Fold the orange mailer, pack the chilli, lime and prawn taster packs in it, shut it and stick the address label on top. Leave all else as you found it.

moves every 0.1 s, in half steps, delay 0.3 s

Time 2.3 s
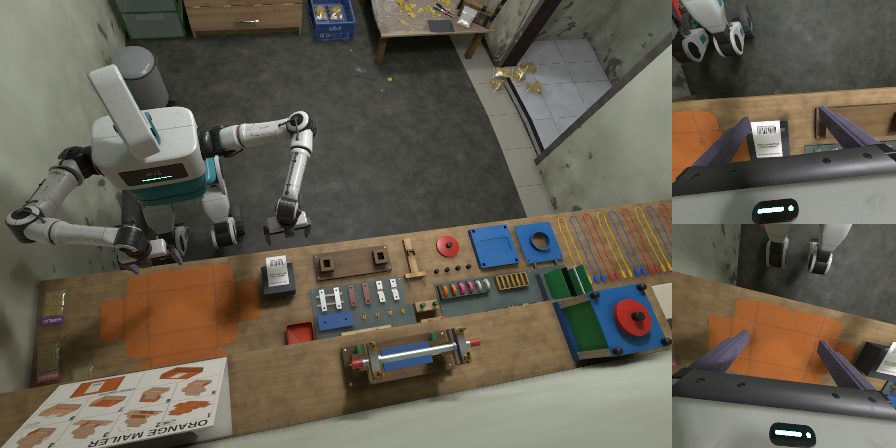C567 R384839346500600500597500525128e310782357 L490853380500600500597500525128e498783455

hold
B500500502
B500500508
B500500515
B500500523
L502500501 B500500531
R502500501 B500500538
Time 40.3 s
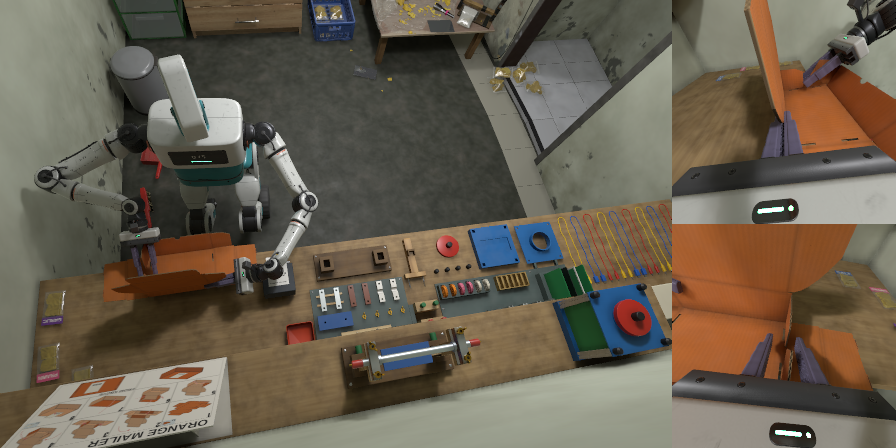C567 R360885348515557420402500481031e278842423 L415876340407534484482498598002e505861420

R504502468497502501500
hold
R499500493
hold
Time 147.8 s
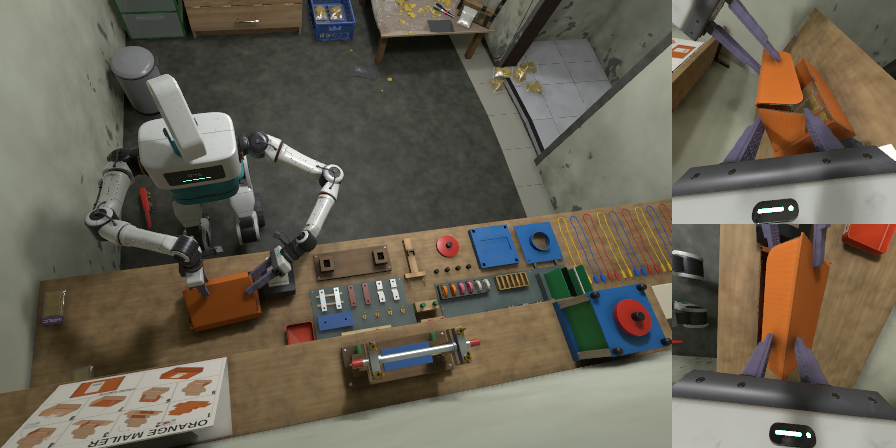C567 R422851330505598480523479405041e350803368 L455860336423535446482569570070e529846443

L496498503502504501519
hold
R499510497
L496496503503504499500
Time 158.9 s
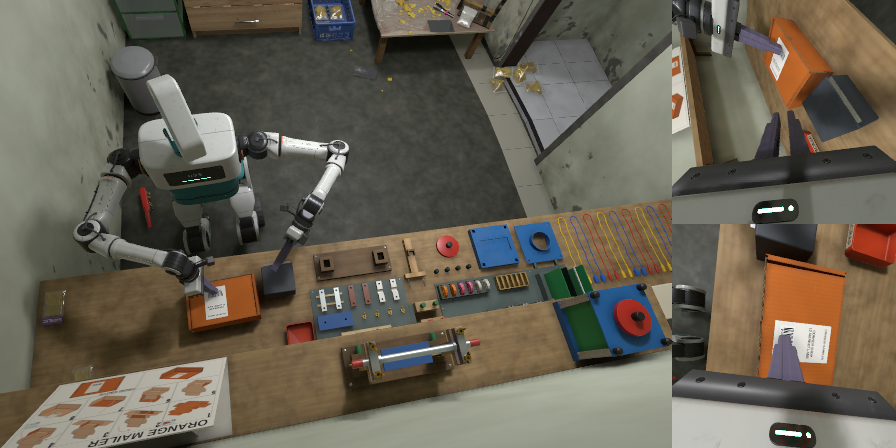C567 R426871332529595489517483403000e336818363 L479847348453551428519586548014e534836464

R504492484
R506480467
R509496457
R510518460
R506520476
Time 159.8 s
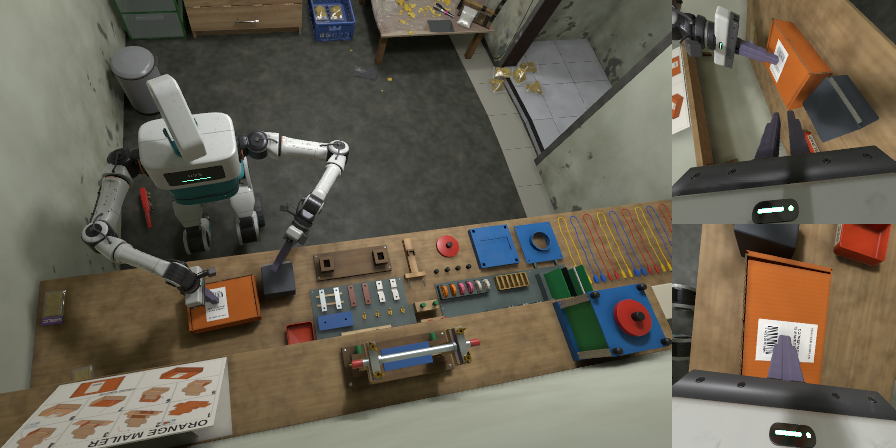C567 R428871324529595489517484403000e341819362 L479847348453551427519586548014e534836464

R492470498500500500540 L500502500500500500540
R482434500500500500540 L500502500500500500540
R458426507498500499540 L500498500500500500540
R433442512497500501540 L500498500500500500540
R418452508500500500540 L498500499500500500540
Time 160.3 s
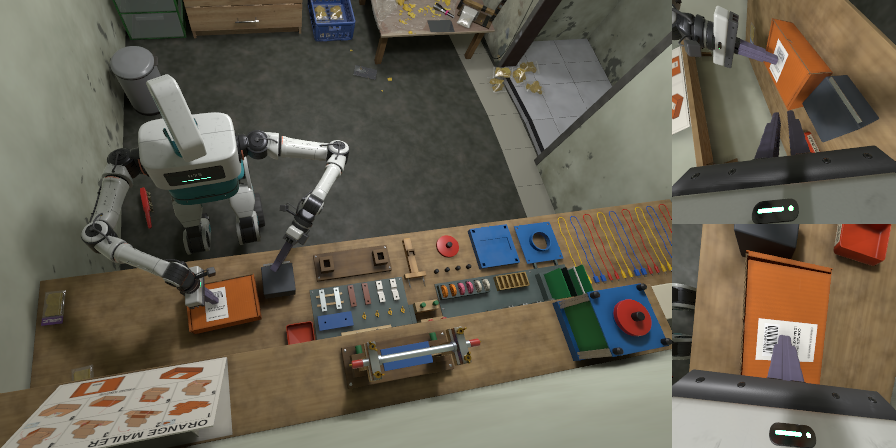C567 R427869323529595489517484403000e341818363 L479847348453551428519586548014e534836464

R417456510502500501540 L500500500500500500540
R417458510502500501540 L500500500501500498540
R424460511500500500540 L500500500501500498540
R453476507500500500533 L500500500500500500526
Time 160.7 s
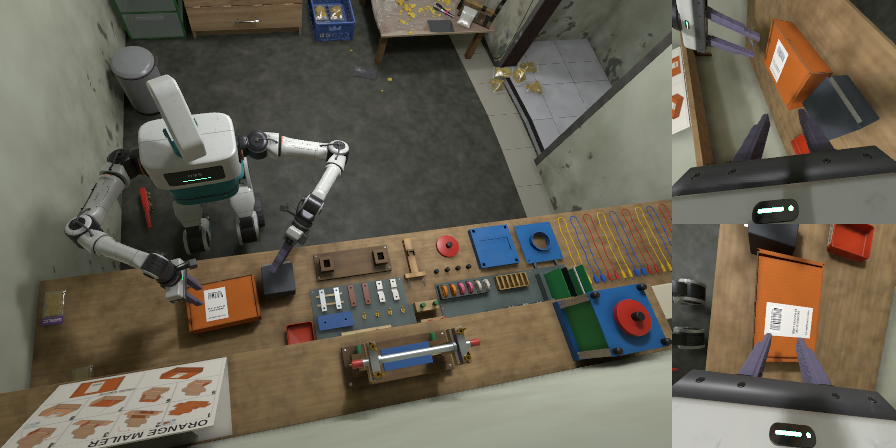C567 R414855325529595488517483403054e330812365 L479847348453551427519586548062e534836464

hold
R500502500
hold
R500500500
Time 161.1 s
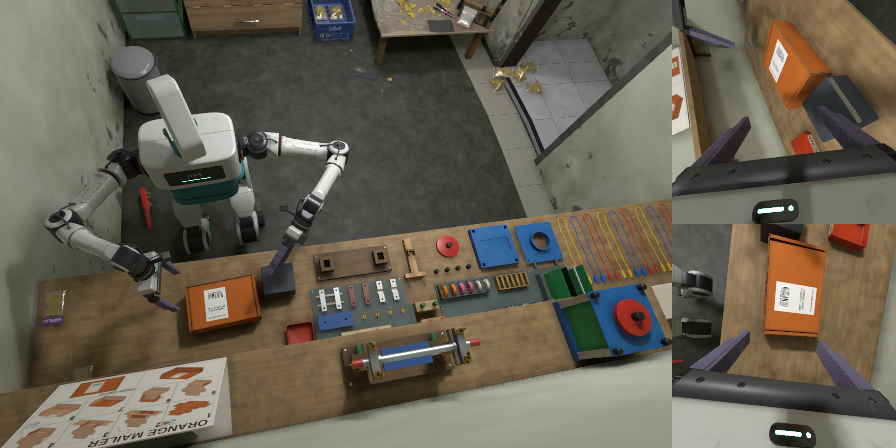C567 R399847327529595488517482403128e318811368 L479847348453551428520586548128e534836464

hold
hold
hold
hold
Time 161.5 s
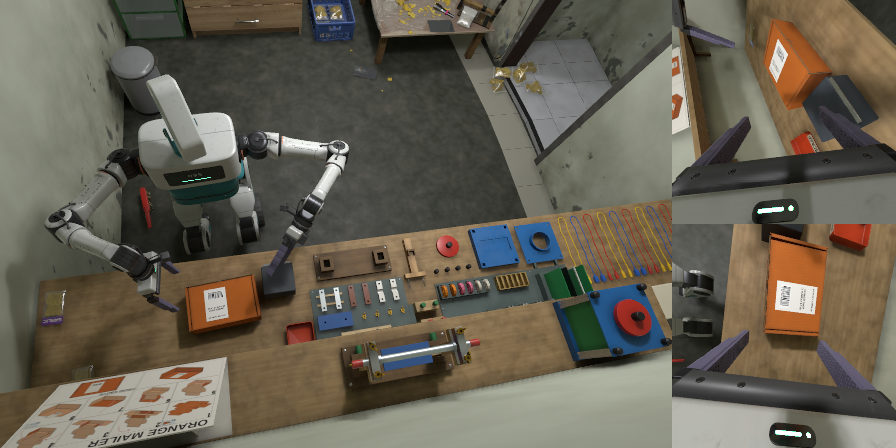C567 R399847327529595488517483403128e318811368 L479847348453551428520586548128e534836464

hold
hold
hold
hold
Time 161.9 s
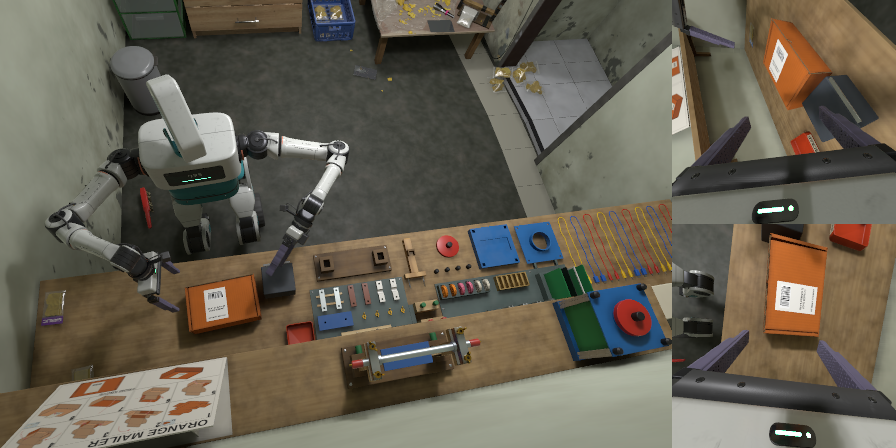C567 R399847327529595488517483403128e318811368 L479847348453551428520586548128e534836464

hold
hold
hold
hold
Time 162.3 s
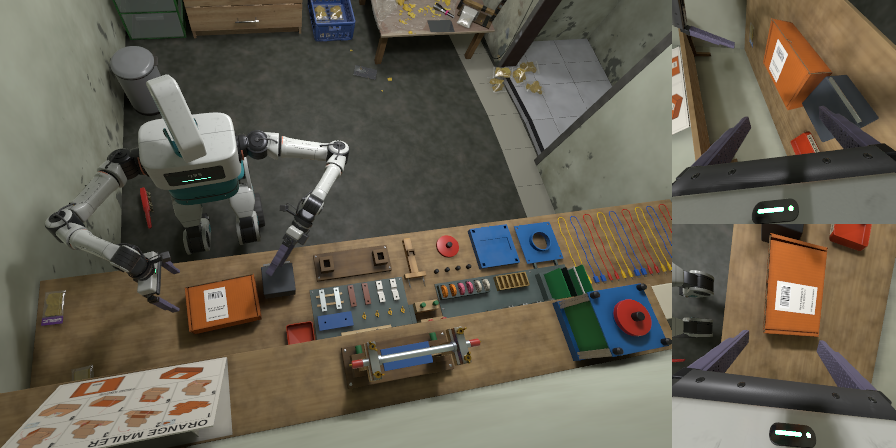C567 R399847327529595488517483403128e318811368 L479847348453551428520586548128e534836464

done
